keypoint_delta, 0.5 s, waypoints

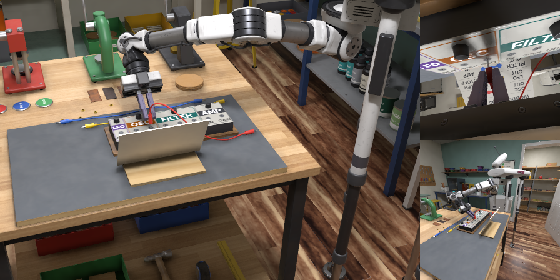R -156 817 1357, 27 61 -74, 94 0 34, 11. Base. Camera 909, 1 55 83, 100 -2 0

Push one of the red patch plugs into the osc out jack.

R500514500509499504490499497 B500500500
